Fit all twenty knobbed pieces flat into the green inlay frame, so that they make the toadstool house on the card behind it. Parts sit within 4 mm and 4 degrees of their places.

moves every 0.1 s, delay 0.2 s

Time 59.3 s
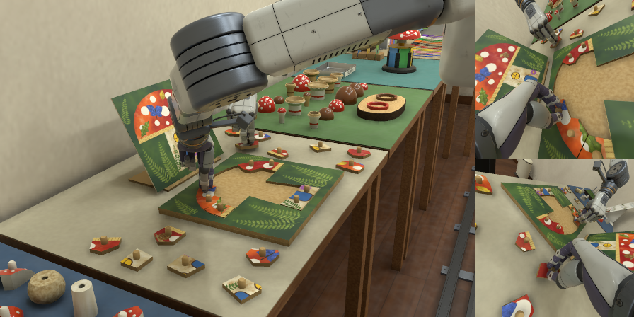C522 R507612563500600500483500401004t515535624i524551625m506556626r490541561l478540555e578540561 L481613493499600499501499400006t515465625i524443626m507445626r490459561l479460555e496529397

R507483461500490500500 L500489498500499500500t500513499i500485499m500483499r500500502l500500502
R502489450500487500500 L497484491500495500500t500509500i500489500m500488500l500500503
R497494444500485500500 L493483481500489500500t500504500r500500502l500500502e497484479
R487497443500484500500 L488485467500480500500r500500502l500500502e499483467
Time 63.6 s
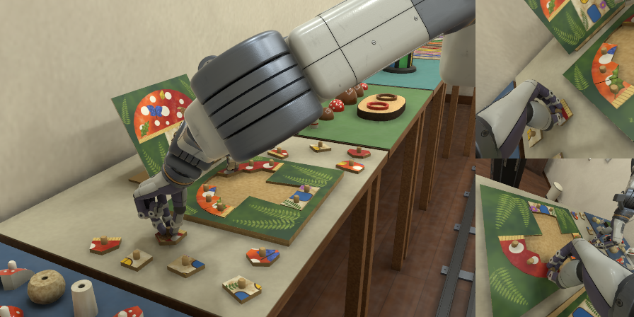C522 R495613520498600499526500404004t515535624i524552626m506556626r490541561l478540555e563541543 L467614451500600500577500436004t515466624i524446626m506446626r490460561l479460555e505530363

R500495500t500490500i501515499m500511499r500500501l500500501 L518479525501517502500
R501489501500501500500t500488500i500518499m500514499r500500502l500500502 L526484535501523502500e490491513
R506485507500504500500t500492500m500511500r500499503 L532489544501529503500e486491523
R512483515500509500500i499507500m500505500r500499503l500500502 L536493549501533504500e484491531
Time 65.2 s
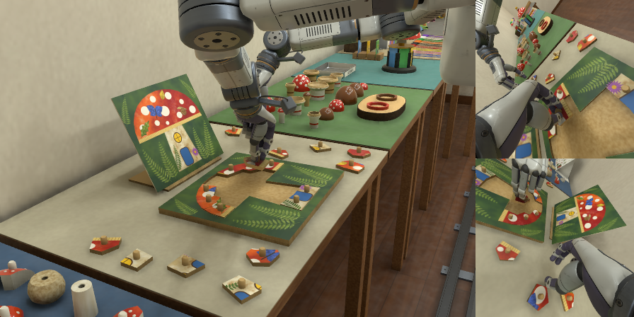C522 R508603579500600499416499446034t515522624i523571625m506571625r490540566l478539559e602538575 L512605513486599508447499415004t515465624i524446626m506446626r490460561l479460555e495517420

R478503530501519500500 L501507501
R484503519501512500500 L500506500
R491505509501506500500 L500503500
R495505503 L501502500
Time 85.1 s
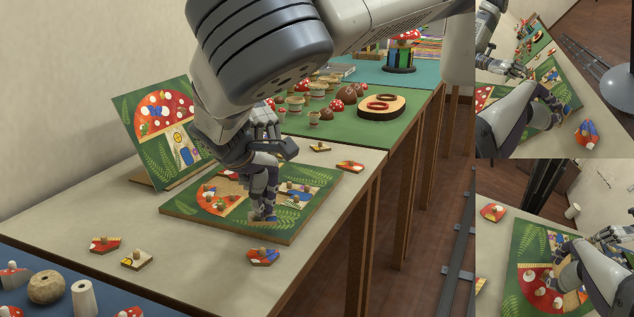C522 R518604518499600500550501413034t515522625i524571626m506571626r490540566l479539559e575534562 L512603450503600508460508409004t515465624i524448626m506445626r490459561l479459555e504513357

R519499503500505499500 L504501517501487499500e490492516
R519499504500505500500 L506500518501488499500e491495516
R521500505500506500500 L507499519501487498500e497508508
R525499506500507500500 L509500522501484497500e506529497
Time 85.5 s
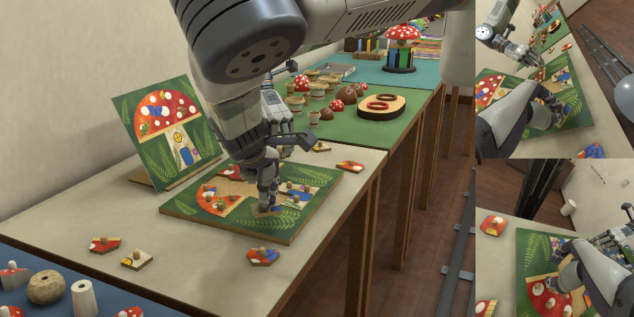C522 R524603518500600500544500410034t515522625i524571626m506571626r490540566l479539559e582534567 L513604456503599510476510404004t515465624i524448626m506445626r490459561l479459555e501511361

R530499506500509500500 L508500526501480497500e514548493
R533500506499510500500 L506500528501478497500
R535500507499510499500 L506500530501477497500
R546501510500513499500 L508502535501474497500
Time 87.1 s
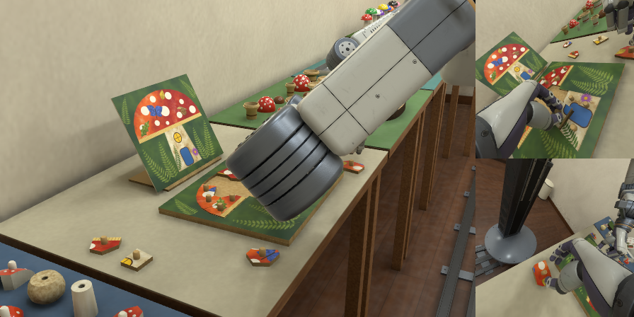C522 R569606528500600500500500400034t515522625i524571626m506571626r490540566l479539559e632526583 L521609484505599516545513412004t515465624i524448626m506445626r490459561l479459555e513551373

hold
R500510500t500506500i500493500m500494500 L499503500501500499500
R499519500501499500500e492506499 L497505500503501499500
R499521500t500506500i500493500m500494500 L497506500
R499515501t500505500i500493500m500494500 L499504500
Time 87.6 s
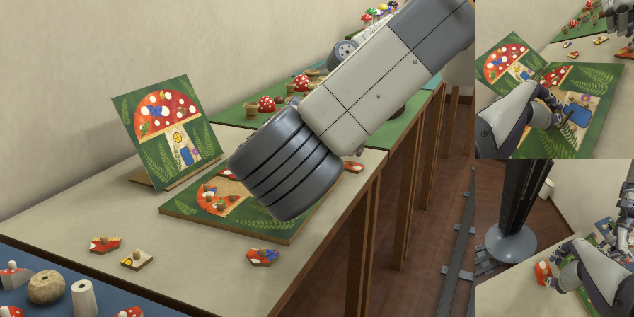C522 R569610528500600500501500400025t515526625i524566626m506567626r490540566l479539559e631527583 L521610484506598518545514412004t515465624i524448626m506445626r490459561l479459555e513551373

R501510500t500505500i500493500m500494500 L500502498
R501506500t500505500i500493500m500494500 L499501497499500500500
Rt500505500i500493500m500494500 L499502499496500501500
Rt500505500i500493500m500494500 L500503501493500502500
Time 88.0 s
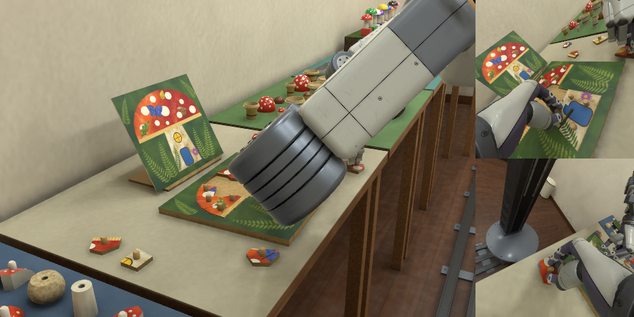C522 R569615528500600500501500400012t515532625i524558626m506560626r490540566l479539559e630529582 L520611483506598519544514411004t515465624i524448626m506445626r490459561l479459555e513551372

Rt500505499i500494499m500494499 L501504503490500503500
Rt500502499i499496499m500498499 L501504503490500504500
R500500500t500506498i499497498m500498498r500500498l500500499 L501503502492500503500
Ri499498499r500500497l500500498 L502502500495500502500
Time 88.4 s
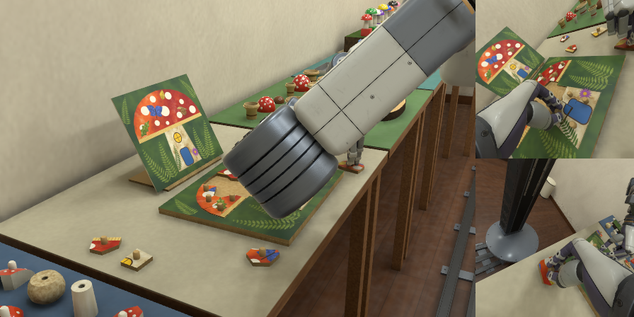C522 R569615528500600500501500400004t515534625i524552626m506555626r490540566l479539559e630529582 L520613484502600507544505410004t515465624i524448626m506445626r490459561l479459555e511552378

Rt501507498i499497499m500497499l500500497 L502501499497499501500
Rt501506499r500500497
L501501500500499500500
Rr500501498l500501498
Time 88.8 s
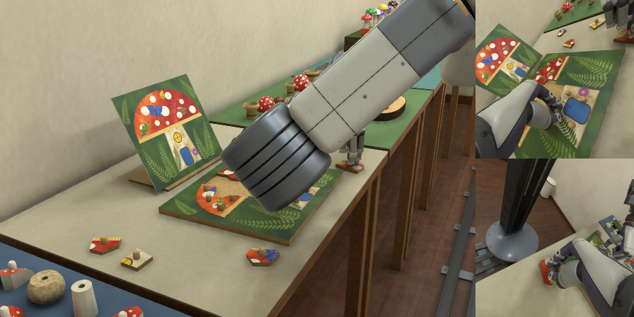C522 R569615528500600500501500400004t515536624i524553626m506556626r490540563l478539557e630529582 L521613484500600502545502411004t515465624i524447626m507445626r490459561l479459555e511552381

hold
hold
R500495500 Lt500498500i500501500m500502499
R499489500500501500500 Lt501500500i500500501m500501500
R491482498500504499500 Lt500502500i500498500m500498500
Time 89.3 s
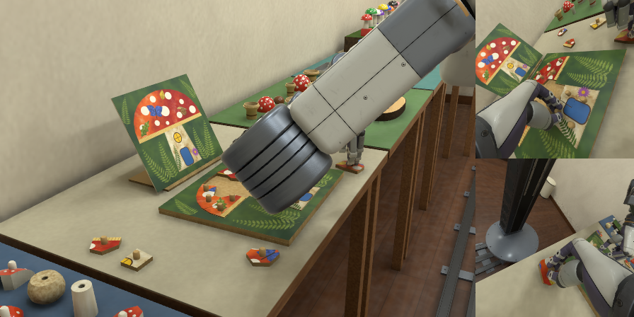C522 R569615528500600500501500400004t515536625i524553626m506556626r490541561l478540555e630529582 L521613484500600502545502411004t515465624i524448626m507445626r490459561l479459555e511553380

R481478495500508499500 L500499499t500504500i500493501m500495500
R467479491500514498500 L500495500t500510499i500487499m500487499r500500501l500500501
R456484489500520497500 L499489499500499500500t500512500i499487499m500484499r500500502l500501502
R444489487500524497500 L493484495500495500500t500508500i500487499m500488500l500502503
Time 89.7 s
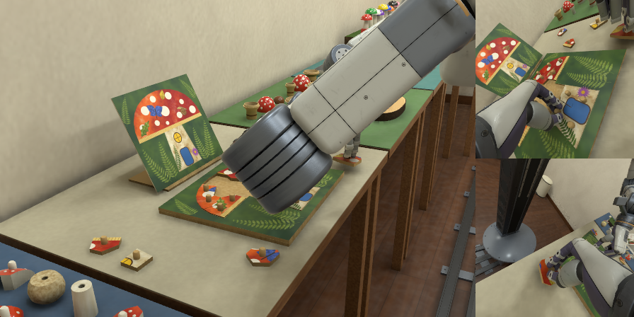C522 R564607526501600500493500400004t515536625i524553626m506556626r490541561l478540555e627527583 L521613484501600502545502411011t515468625i524443627m507441626r490459561l479459555e511552380

R436493484500527497500e457510493 L484482489500490500500t500503500i500493500m500496500r500500502
R434497483501529496500e452509490 L473484480500482499500r500500502l500500502
R433499483502530496500 L464486472499474499500
R434500483502529496500 L455490464499468499500r499500502
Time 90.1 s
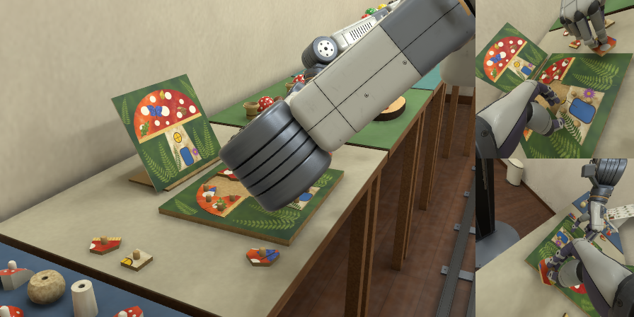C522 R544603522505600499465501406004t515536625i524553626m506556626r490541561l478540555e616531581 L518608482500600502551502414034t515478624i523430626m507428625r491459563l478461558e510551378

R433500483502529496500 L449494460499464500500l501500501e504493479
R432500483503530496500 L446498458499462500500r500501501e503493482
R434501484504529496500 L447500459499462500500e502495488
R441502485504526497500 L447500459499462500500e502497492
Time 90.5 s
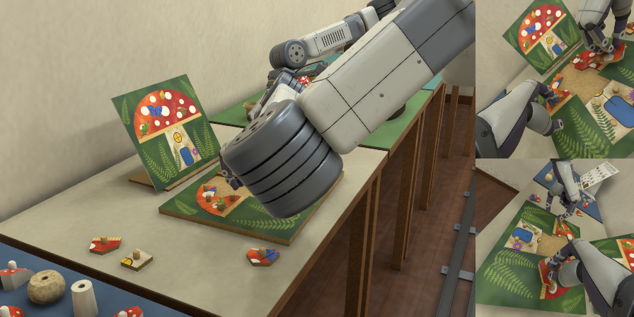C522 R515603514513599498427508432004t515536625i524553626m506556626r490541561l478540555e590535572 L499603466501600502585500448033t515477624i523429626m507429625r490459566l479461559e512547368

R450503488504522498500 L446500458499462500500e501497495
R465506491503516498500 L447500458499462500500e499498499
R477509495502510499500 L449500459499463500500e498499503
R488510498501506500500 L453501464499466500500e496500507
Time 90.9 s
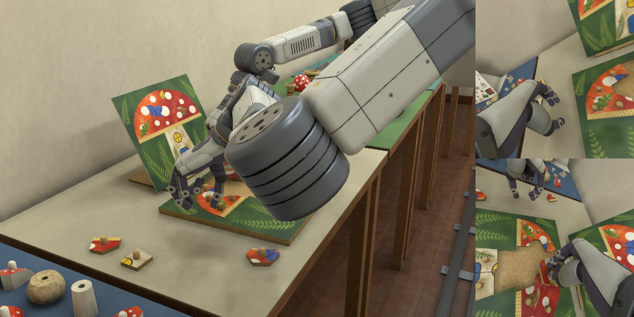C522 R492604508517599497409515460004t515536625i524553626m506556626r490541561l478540555e574536560 L477603449501600501600499498033t515477624i523429626m507429625r490460566l479461560e513546365

R495509500501503500500 L461501471499472500500
R499508500 L472503479499480501500
R500506500 L482503486499487501500
R500504500 L491504492499493500500
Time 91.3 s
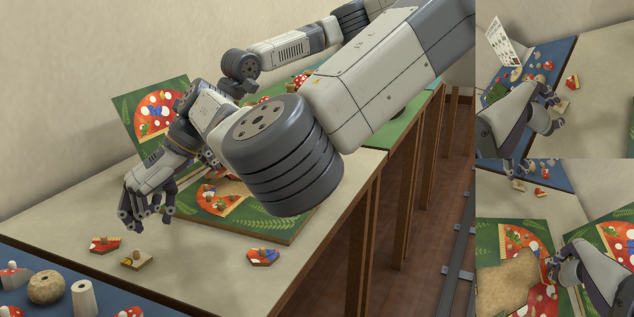C522 R487607507518598497407516468004t515536625i524553626m506556626r490541561l478540555e571538556 L459604435501600501591499542033t515477624i523429626m507429625r490460566l479461560e511546368

R500502500 L496504497500497500500
L499505500
L500505500
L500504500
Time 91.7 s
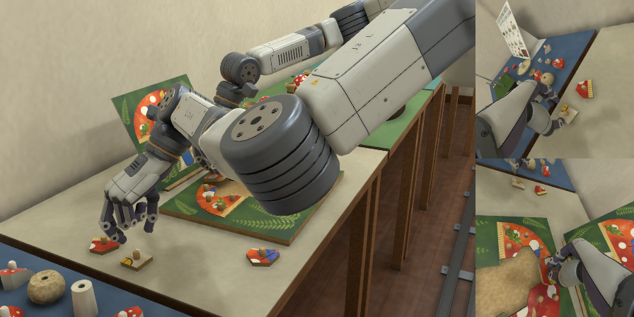C522 R487609507518598498407516468004t515536625i524553626m506556626r490541561l478540555e571538556 L455605432501600500586499550033t515477624i523429626m507429625r490460566l479461560e511547369

hold
L500501500
hold
hold
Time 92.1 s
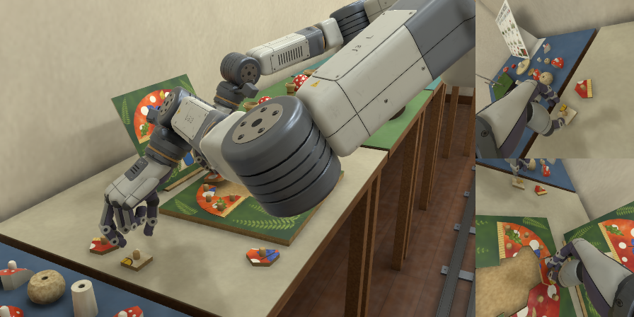C522 R487609507518598498407516468004t515536625i524553626m506556626r490541561l478540555e571539556 L455607432500600500586500550033t515477624i523429626m507429625r490460566l479461560e512547369

R500503500501499501500 L501509500t500496500i500506500m500505500
R500506499502499501500 L501518500
R500507499 L501521500499500500500t500496500i500506500m500505500
R499505499 L499516500t500496500i500506500m500505500
R498503499 L500510500i500506500m500505500
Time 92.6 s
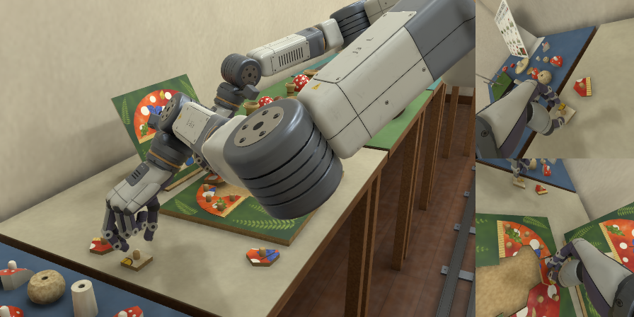C522 R487610507517599499407516467004t515536625i524553626m506556626r490541561l478540555e571539555 L455611432500600500586500550025t515474624i524435626m507433625r490460566l479461560e513549370

R497502498500500501500 L500506500t500497500i500506500m500505500
R498501498501500504500 Lt500496500i500506500m500505500
R501502499501500508500 Li500506500m500505500
R503503500501500510500 Lt499496500i500507500m500505500
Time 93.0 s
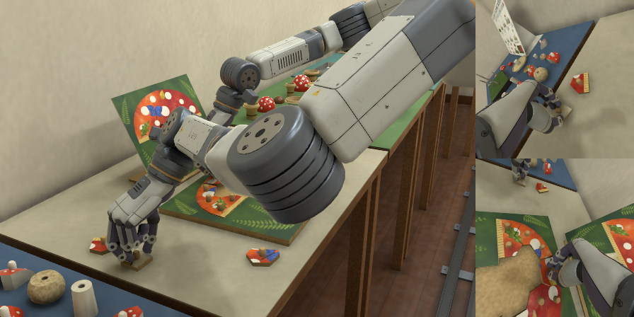C522 R486612506516599500407515467003t515536625i524553626m506556626r490541561l478540555e571540555 L455615432500600500586500550015t516471624i524441626m507439625r490460566l479461560e513551371

R504504500501500510500 Lt499496500i500506499m500506500
R503503500501500508500 Lt500496500i500504499m500506500
R502502501501500506500 Lt500499500i500503499m500501499
R500501502500501503500 Lt501495498i499503499m499502498r500499499l500500499
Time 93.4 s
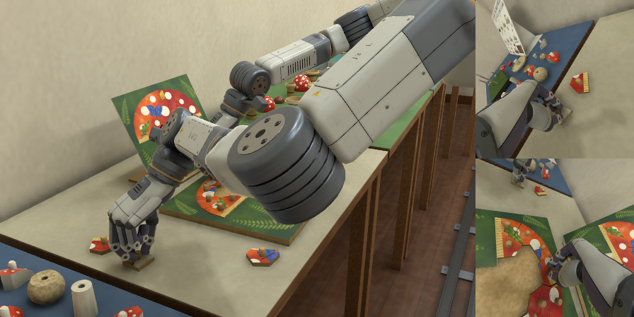C522 R487613506503600502406504467004t515536625i524552626m506556626r490541561l478540555e576543557 L455615432500600500586500550005t515467625i524448626m507445626r490460566l479461560e513551371

R500501502 Lr500500497l500500497
R500501501500501500500 Lt501494498i499503499m500503499
Lt500495499r500500497
Ll500499498
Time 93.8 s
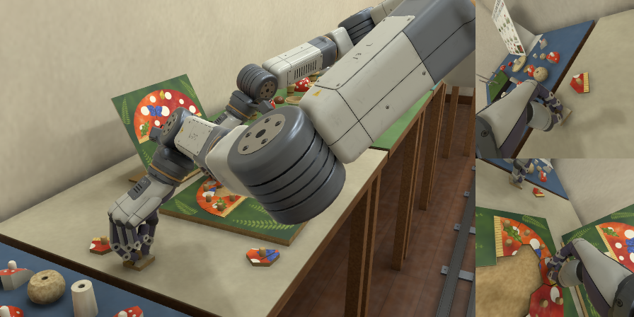C522 R487613507499600502405500468003t515536625i524552626m506556626r490541561l478540555e577544558 L455615432500600500586500550004t515466624i524450625m506445625r490460565l479461559e513551371

hold
Lr500499498
Rt500503499i500499500m500498499 L500497500
Rt500499500i500499500m500499500 L500492500
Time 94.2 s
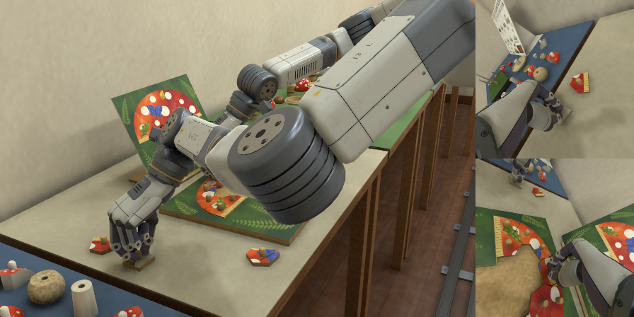C522 R487613507499600502405500469003t515536625i524552626m506556626r490541561l478540555e577544558 L455615432500600500586500550004t515466624i524450625m507445626r490460562l479460556e513551371

Rt500498500i500502500m500502500 L502486502500503500500
Rt500496500i500505500m500504500 L505480506500508500500e496489491
R500498500t500490499i499514499m500511499r500500501l500500501 L510478511500516500500e497486487
R500492500t500486499i499514498m500515499r500500502l500500502 L516480516500525500500e499486484
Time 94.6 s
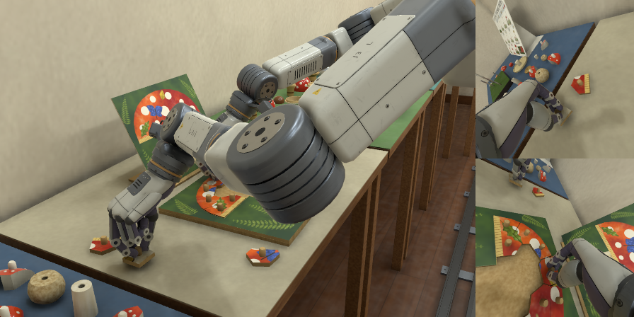C522 R487613507499600502405500469006t515534625i524553626m506557626r490541561l478540555e577544558 L456611433500600500588500548004t515466624i524450625m507445626r490459560l478460555e512549369

R504486503500502500500t500491499i499514499m500511499 L522487521500533500500e502488482
R511482509500506500500t500497500i500508500m500505500r500500502 L525492525500539500500e502488482
R521482517500512500500r500500502l500500502e520495519 L527495527500543499500
R532484526500519500500i501500500r500500502e531498523 L529498529501545499500
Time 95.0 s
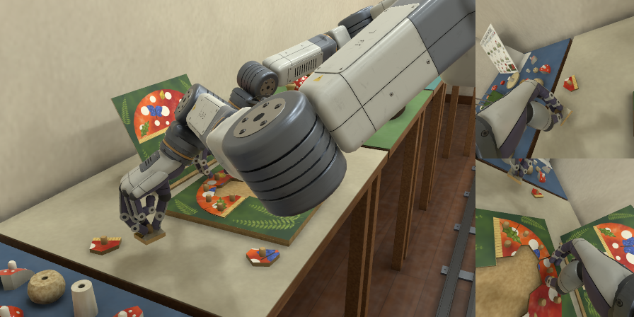C522 R488611507499600502405500469032t515522624i523568625m507570625r490541562l478540556e578543559 L461605438500600499598500519004t515466624i524450625m507445626r490459560l478460555e512544364

R542489534499524500500r500500502e542502524 L529499528501544500500
R550493540499528500500l501500501e550504523 L529500528501544500500
R554496543499531500500e553503521 L528500528500544500500i500502500m499504498
R555499544500532500500l501499501e552500518 L528500528501545499500
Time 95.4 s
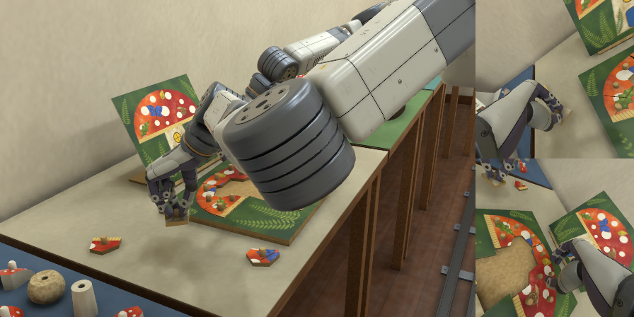C522 R502604519499600501400499497033t515523624i524571625m507571625r490541565l478540558e595542570 L474603451500600499588500453004t515466624i524450625m507445626r490459560l478460555e512539358

R554500544500532500500r500499501e549497515 L527500528501544499500
R555501544500532499500e548493513 L527500528501544499500
R555501544499532499500e547490511 L527500529500544500500
R555501545499532499500e545486509 L527500529500544500500
